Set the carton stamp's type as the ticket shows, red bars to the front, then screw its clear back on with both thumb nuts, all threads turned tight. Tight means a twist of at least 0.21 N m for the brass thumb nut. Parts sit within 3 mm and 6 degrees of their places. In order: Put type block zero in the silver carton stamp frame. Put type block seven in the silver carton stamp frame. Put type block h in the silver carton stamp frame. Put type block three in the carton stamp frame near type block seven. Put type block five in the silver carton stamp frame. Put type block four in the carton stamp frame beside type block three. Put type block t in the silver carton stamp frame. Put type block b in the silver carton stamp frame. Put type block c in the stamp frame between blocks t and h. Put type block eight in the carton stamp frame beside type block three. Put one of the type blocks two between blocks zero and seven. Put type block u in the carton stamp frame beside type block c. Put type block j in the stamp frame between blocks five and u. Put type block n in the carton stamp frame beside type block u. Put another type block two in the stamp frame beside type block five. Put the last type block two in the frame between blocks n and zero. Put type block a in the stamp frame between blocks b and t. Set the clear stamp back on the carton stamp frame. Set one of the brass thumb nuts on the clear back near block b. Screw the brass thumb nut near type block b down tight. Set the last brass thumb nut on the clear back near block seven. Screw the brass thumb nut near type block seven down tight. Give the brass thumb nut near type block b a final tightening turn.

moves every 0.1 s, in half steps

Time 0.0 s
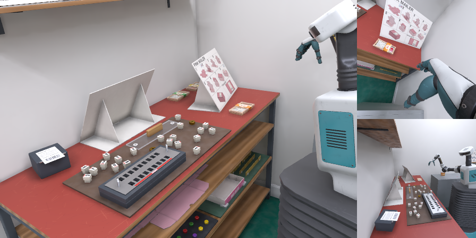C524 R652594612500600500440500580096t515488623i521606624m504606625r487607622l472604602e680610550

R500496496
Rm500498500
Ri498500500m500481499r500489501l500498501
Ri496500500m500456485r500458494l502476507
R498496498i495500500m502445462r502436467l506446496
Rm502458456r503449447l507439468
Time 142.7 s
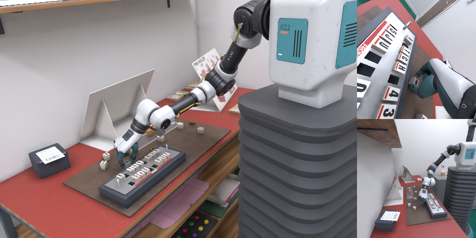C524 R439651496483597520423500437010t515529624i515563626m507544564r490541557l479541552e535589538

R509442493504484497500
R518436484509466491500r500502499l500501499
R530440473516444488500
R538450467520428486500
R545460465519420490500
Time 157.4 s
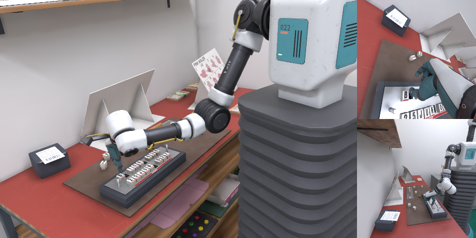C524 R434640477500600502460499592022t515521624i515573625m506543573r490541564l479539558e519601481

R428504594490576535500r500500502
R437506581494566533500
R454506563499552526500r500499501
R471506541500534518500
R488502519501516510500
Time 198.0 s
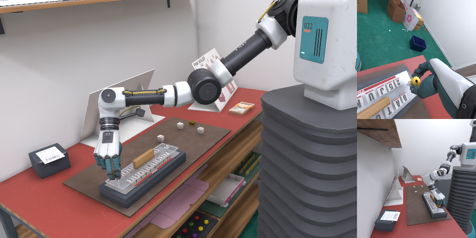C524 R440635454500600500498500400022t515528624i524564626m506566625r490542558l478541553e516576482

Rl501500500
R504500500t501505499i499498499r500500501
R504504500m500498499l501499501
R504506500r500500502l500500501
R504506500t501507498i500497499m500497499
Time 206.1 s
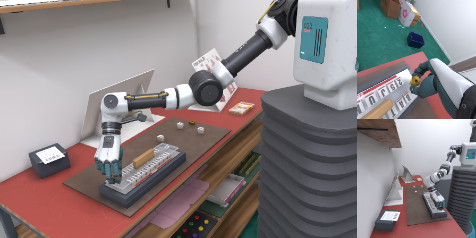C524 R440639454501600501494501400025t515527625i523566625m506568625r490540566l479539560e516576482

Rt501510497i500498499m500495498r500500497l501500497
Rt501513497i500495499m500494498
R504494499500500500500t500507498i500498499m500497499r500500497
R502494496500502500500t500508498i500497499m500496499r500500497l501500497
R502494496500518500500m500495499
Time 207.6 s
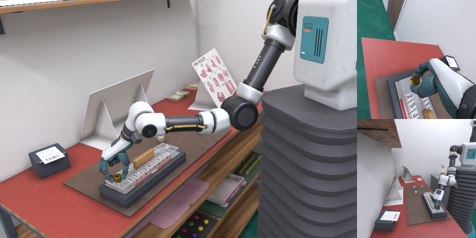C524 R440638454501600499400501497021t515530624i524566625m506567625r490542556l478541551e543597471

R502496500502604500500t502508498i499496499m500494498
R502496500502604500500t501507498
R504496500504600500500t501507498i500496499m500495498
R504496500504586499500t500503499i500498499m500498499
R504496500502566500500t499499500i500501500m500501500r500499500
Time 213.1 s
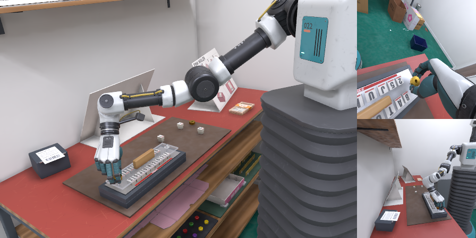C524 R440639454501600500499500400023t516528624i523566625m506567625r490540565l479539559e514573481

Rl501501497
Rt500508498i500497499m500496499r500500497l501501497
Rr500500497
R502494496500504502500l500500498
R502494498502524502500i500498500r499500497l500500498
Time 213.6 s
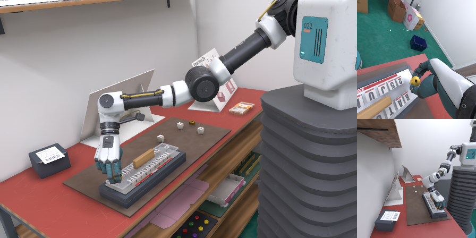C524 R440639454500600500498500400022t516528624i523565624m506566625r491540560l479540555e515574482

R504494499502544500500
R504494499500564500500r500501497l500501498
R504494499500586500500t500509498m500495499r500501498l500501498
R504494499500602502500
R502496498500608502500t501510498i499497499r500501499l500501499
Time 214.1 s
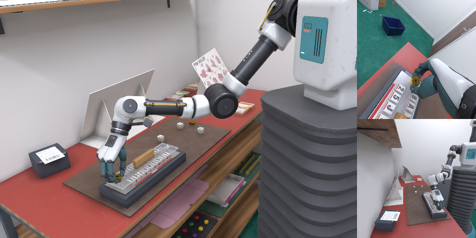C524 R440639454501600500439501421022t515529624i524565625m507567625r490541557l478541552e532592484

R502496498502606500500t502511497i499496499m499493497
R502496498502604500500t502512497i499495499m499492497r500501499
R502496498502604500500m500491497r499501499
R502496498502604500500
R502496500502602500500
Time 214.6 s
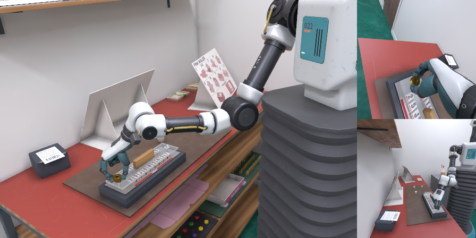C524 R440639454501600499400501502021t516530624i523566625m507567625r490542556l478542551e543597470

R502496500504602500500r500501500
R504496500504604499500t501510497m499492497
R504496499502600498500t500506498i500497499m499495498
R504496500502584500500t500502500i500499500m500499500r500499500
R504494500502556500500t500499500i500501500m501501500
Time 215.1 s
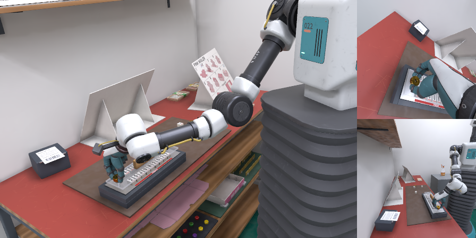C524 R440639454500600499436501577022t517529624i524566625m506567625r490543556l478542551e534587458

R504494500502502500500t500497500i500504500m501504500
R504496500500450500500
R506498501500418500500i500502500m500502500
R502496500500402500500
R502496500500398500500t499499500r500499502l500499501
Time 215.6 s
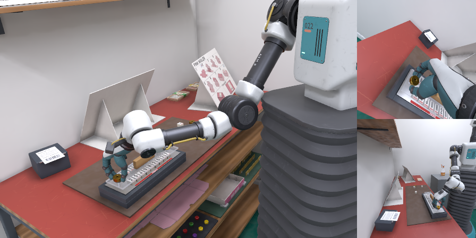C524 R441638454501600500411501545029t517526624i524569625m507570625r490542556l478542551e540593463

R500498500500396500500
R500498498498398500500l500500501
R500496498498398502500r500500502l501499502
R502496498498398502500t500499500m499499500r500499504l501498503
R502496500498394500500t499499500l501498503
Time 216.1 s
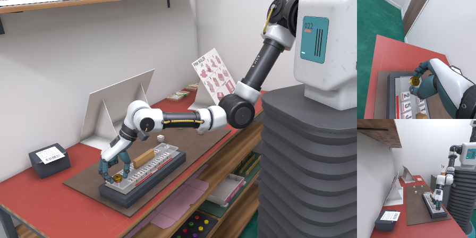C524 R440639454500600501410501457030t516525624i524569625m507570625r490541560l478540554e540597477

R502494498498394498500r500498503l501498503
R502494498498396500500r500500502l500500502
R502494498498402500500i500499500m500498500r500500504l500500504
R502494500498412498500t500501500
R500494498498428498500t500506499i500497500m500497499r500501501l500501501
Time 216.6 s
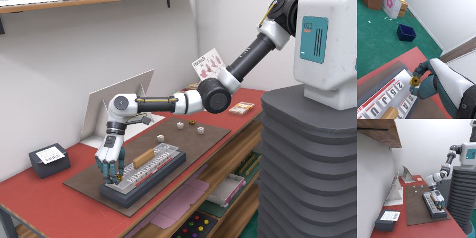C524 R440639454500600501476501403029t515525624i524569625m506568625r490540565l479539559e522583483

R502494498498466500500t500501500i500499500m500499500r500501501l500500501
R504494499498514500500t500506499i500497499m500496499r500500499l500500499
R506494499500550500500t500511498i499495499m500495499r500500497l501500497
R506496499500578500500t501511497m500495498l501501497
R504496499500596500500m500494498r500500497l501501497
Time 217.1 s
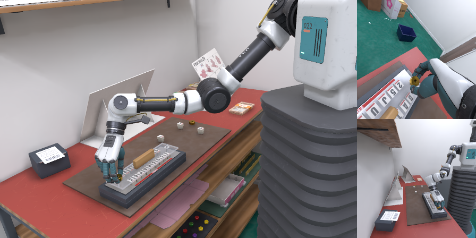C524 R440639454500600500462501408023t514528624i523566625m506566625r490540563l479539557e526587484

R504496499500604500500t503511497i499495498m500493497r500500497l501501498
R504496497500606500500l500500498
R504496497502606500500r500500497l500500498
R502496496502606500500l500500498
R502496498502602502500r500501497l500501498
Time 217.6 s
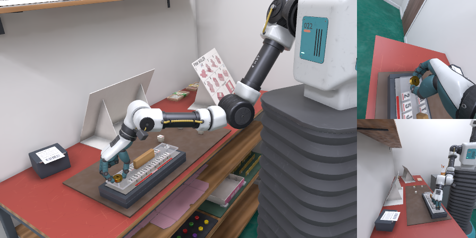C524 R440639454501600499403501476022t515529624i523566625m507566625r490540559l479540553e541597474

R502496498502600502500
R502496498502600500500
R502496496502600498500t501510498r499501499l500501499
R502496496504600500500i500495499m499494498
R502494498504590500500t500505499i500498500m500497499
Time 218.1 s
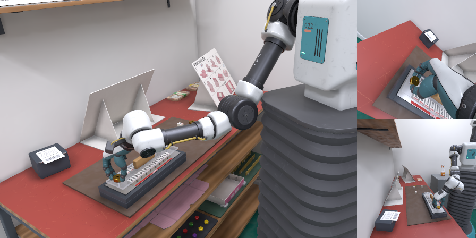C524 R440639454500600499420501561022t515529624i523566624m506566625r490542557l478542552e538591461

R502494498502574500500t501500500i500501500m501500500r501499500l500499501
R502494498502532500500t500498500i499502500m500502500
R502496498502474500500m500501500
R504498500500430498500i500501500
R504496502500408498500i500499500
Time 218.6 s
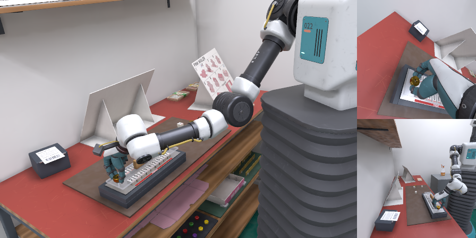C524 R440639454501600500425501567026t515526624i523568625m507568625r491541557l478541552e537589460

R502494500500400500500
R502496500500400502500
R502498498498402502500
R502498498500400500500i500498500
R502496500500398500500
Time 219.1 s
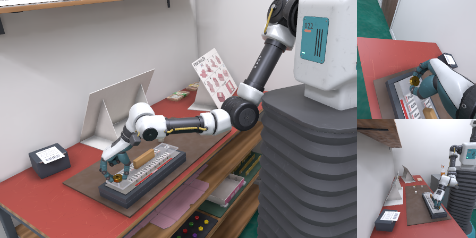C524 R440639454501600500401501485026t515526624i523567625m507568625r491541557l478541552e542597472

R502496500498396500500
R502496500498394500500
R502496500498394500500i500498499
R502494500498398500500
R502494498498402498500t500499500i500501500r499499509l501499507
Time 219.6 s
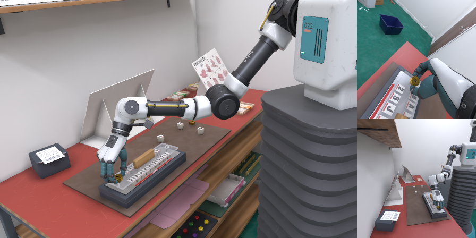C524 R440639454499600501453501412026t515526624i523567625m507568625r491541557l478541552e528590484

R502494498498416498500t500504499i500499500m499498499
R502494500498436498500t500510498i500496500m499495499r499501504l501500503
R504494500500464500500t501514497i499494499m500494498r500501497l500500498
R504494499500486500500t500512497r500500497l501500497
Rt499512497i499493498m500494498r500500497l501500498
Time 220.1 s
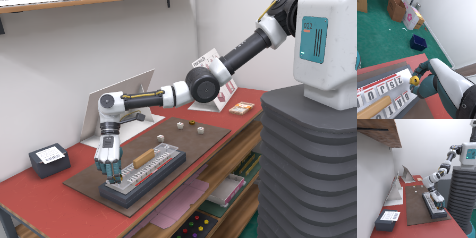C524 R440639454500600500498500400022t516529624i523566625m506566624r490540562l479540556e515574482

R504494499r500500497l501501498
Rl500500498
Rr500501497l500500498
R504494499500512500500
R504494499500534500500r500501498l500501498
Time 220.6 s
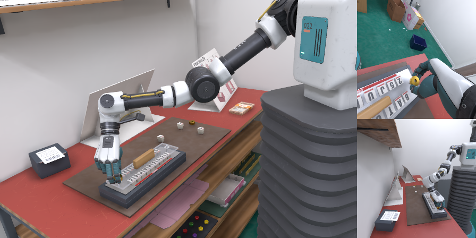C524 R440639454500600500495500400022t516529624i523566625m506566625r490541558l479540553e516575482

R504494499500554502500
R504494499502576502500
R504496499502594500500t502512497r500501499l500501499
R502496498500604500500
R502496498500606500500
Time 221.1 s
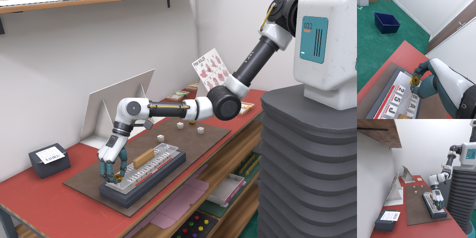C524 R440639454501600500432501426022t515529624i523565625m506566625r490542556l478542551e533593483

R502496498500606502500
R502496498502606502500
R502496498502604500500
R502496498502600500500
R502496498502600500500
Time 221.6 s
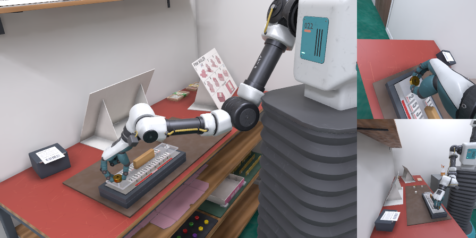C524 R440639454500600499400501510022t515529624i524565625m506566625r490542556l478542551e543597469

R502496498502600498500
R502496498502600498500
R502494498504594500500t501506499i500497500m500497499
R502494498502578500500t499500500i500499500m500500501
R502494500502536500500t500498500i500502500m500502500
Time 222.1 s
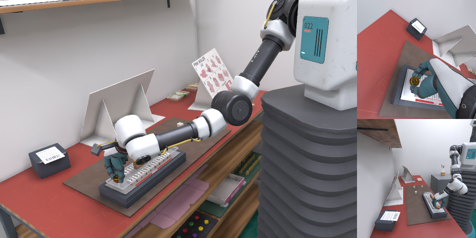C524 R440639454500600499440500580023t515528624i524566625m506567625r490542556l478542551e533586458

R504496500500480500500t500498500i500503500m500502500
R506498501500434498500
R504496500500410500500i500501500
R502496500500402500500i500499500
R502496500500400500500t500499500i500499500r500499502l500499502
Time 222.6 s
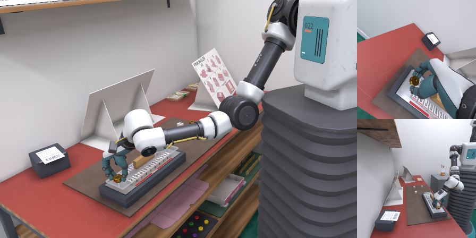C524 R441639454501600500408501539027t515526624i524568625m506569625r490542556l478542551e541594464

R502498498500400502500i499500500r500499504l501498502
R502498498498400502500
R502496500498398500500l500500502
R500494500500396500500t500499500i501501500r500500502l500499502
R500494500498394500500m500501500l500500502
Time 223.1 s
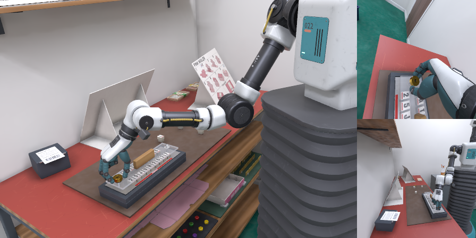C524 R440639454500600501412501452028t515525624i523569625m506569625r490541560l478540554e539597478

R502496498498394500500r500500502
R502494498498398500500r500499503l500500503
R502496498498402498500t500504500i500496500m500496500r500499505l500499504
R502494500498416498500t501503500i499498500m500498500r500500503
R502494500498436498500i500497500m500497500r500500502
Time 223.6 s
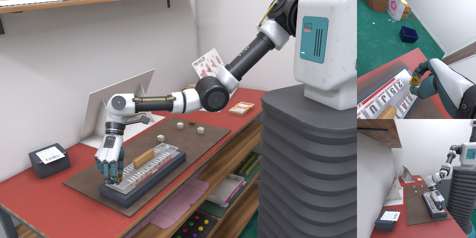C524 R440639454500600501481501402025t515527624i524567625m506567625r490540566l478539559e520582483

R504494500498482500500t500503499
R504494499500526500500t500507498i500496499m500497499r500500498l501501498
R506498499500560500500t500506499i499498499m500498499r500500497
R506496499500584500500t501506499i499497499m500497499l501501497
R504496499500600500500t502507498r500500497
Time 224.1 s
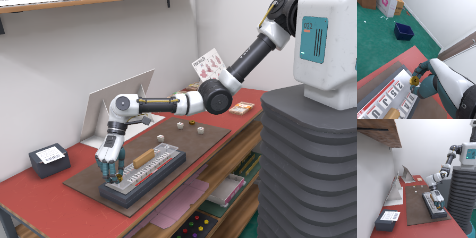C524 R440639454500600500456501410023t515528624i524566625m506567625r491540563l479540557e527588484

R502496498500604500500t502508498i499496499m500495498r500500497l500500498
R502496496500606500500t502509498i499494499m500493498l500500498
R502496496502606502500t502510497m500493497r499500497l500500498
R502496498502604502500l500501498
R502496498502602500500r500501497l500501498
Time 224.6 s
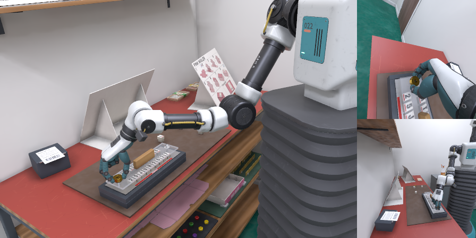C524 R440639454500600499402500481022t515529623i524566625m507567625r490540559l479540554e542598473

R502496498502600500500i499494498l500501498
R502496498504598500500t501510498r500501498l500501498
R502496498504600500500
R502496498502600498500t501508498i499495499m499495498r500501499
R502496498502588500500t500503499i500498500m500498500
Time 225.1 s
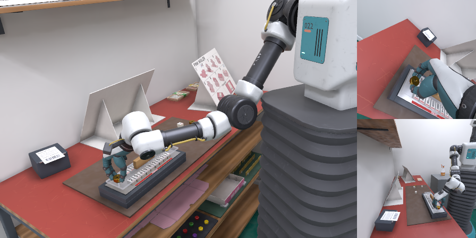C524 R440639454500600499423501564022t516529624i524566625m506567625r490541557l478542551e537590460

R502494498502566500500t500499500i500501500m500501500r500500501l500499501
R502496498500514500500t500498500i500502500m501502500
R502496500500460500500
R506498501500422500500
R504496500500406500500
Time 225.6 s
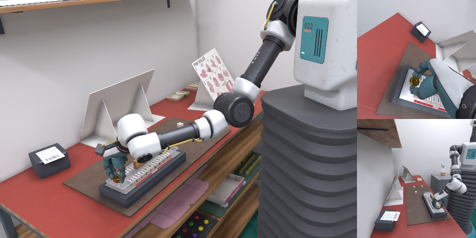C524 R440639454501600500422501563027t516526624i524568625m507568625r490541558l478541552e537590460

R502496500500400500500
R500496500500400502500t500501500
R502496498498400502500
R502496498498400500500
R502496498500398500500
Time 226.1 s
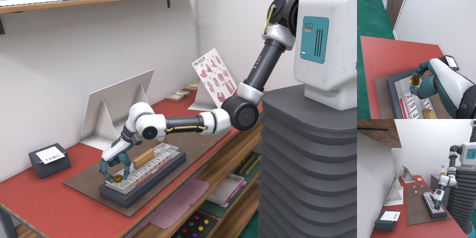C524 R441639454501600501402501480026t516527624i524568625m507569625r490541558l478541552e542597473

R500494500498394500500
R502494500498394500500
R502494500498396500500m499500500
R502496498498398500500
R500494498498406500500t499500500r500499508l501498507
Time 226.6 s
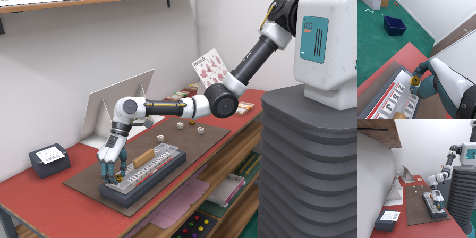C524 R440639454500600502457501410026t516527624i524568625m506569625r490541558l478541552e527588484

R500494498498422498500t500505499i499497499m500498499r500499507l501499506
R502494498498444498500t500511498i499495499m500495499r500500503l501500503
R504492499498470500500t500513497i499493499m500494499r500500497l501501498
Rr500500497
Rt499512497i500493499m500495499r500500497l500500498
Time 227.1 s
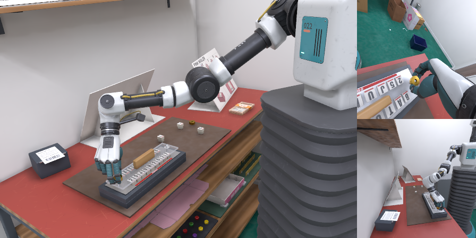C524 R440639454500600500498500400022t516529624i523566625m506566625r490540561l479540556e515574482

Rt499513496m500494498r500500497l500500498
Ri499493498l500500498
Rr500501497l500501498
hold
R502492496m500494498l500501498
Rr499501499
hold
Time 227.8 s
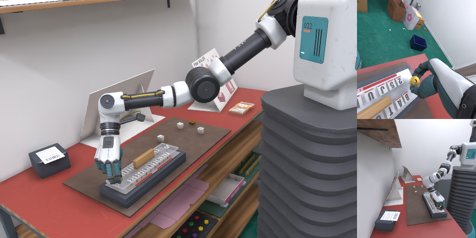C524 R440639454500600500498500400022t516529624i524565625m506566625r490542557l478541552e515574481

hold
R502494498500522500500t500514496r500501499l500501499
R504492499500546500500
R506492501500566500500
R506494499502586500500
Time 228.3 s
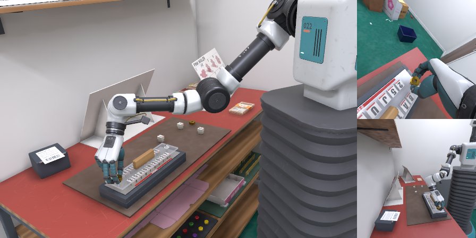C524 R440639454501600500464500407022t514529624i524565625m507567625r490543556l478542551e523585484

R504494499502600500500
R504494499500608502500
R504494500500608502500
R502494500502606500500t503513497m499492497r500501500
R502494500502602500500
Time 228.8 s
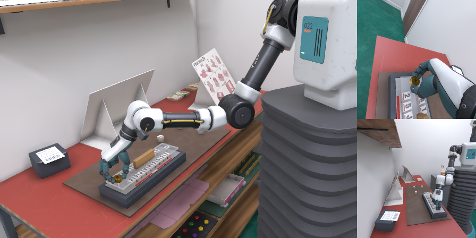C524 R441639454501600499403501474022t515529624i524565625m506567625r490543556l478542551e541597476

R502494498504600500500
R502494500504600500500
R502494500504600500500
R502494500502600500500t501511497i499494499
R502494500502598500500t500507498i500496499m500495498
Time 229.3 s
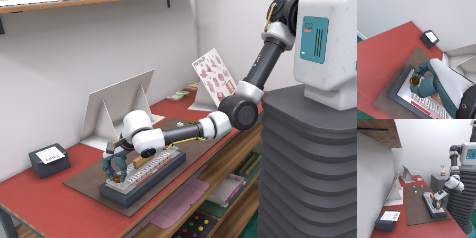C524 R440639454500600499419501559022t516529624i524566625m506566625r490543556l478542551e540593462

R502494500502586500500t500503500i500499500m500499500
R502494500502560500500t500499500i500501500m500501500
R504494499502506500500t500498500i500504500m500504500
R504494499500454500500
R506498501500420498500t500499500i500502500m500502500
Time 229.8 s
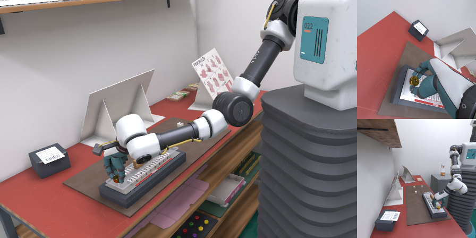C524 R440638454500600500426500568028t516526625i524569625m506570625r490543556l478542551e535588459

R504498500500404500500t500498500m500499500r500499502l500499501
R502498500500400500500m500499500
R500496500500402502500r500498503l500498504
R500496498498402502500r500498503l500500503
R502498498498400500500r500498503l501500503
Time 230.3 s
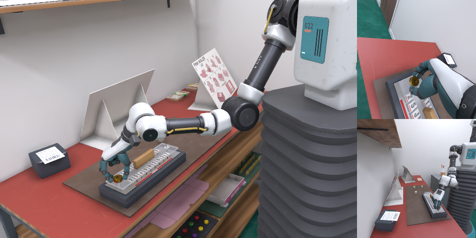C524 R440639454500600501401500487029t515525624i524569625m506569625r490541560l478541554e543597470

R502496498498398500500r500498503l500500503
R502496498498396500500r500499503
R502496500498394500500
R502496500498394500500r500500502l500500502
R502494498498398500500r500501503l501499503
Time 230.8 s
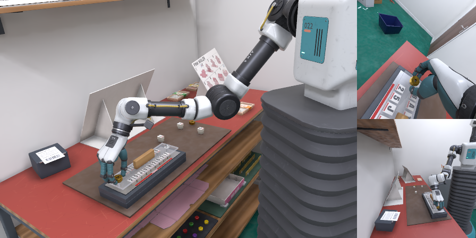C524 R440639454499600501452501413029t515525624i524569625m506569625r490539564l478540558e531591484

R502494498498410498500t500502500i500499500
R502494498498424498500t500506499i499497500m500498500r500501501l501499501
R502494498498456498500t500501500i500499500m501500500r500500501
R504494499498506500500t500506498i499497499m500497499r500500499
R504494499500544500500t500510498i500495499m500496499r500500497l500500497
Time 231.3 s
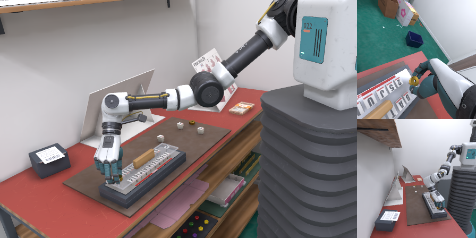C524 R440639454500600500483500401024t515528624i524567625m506567625r490540565l479539559e518579483

R506496501500572500500t500508498i500496499m500497499l501500497
R504496499500592500500t501505499r500500497
R504496497500604500500t502506499i499496499m500497499r500500497l501501498
R502496496502606500500t502507499i499495499m500496499l500500498
R502496498502606502500t503509498i499494499m500495499r500500497l500500498
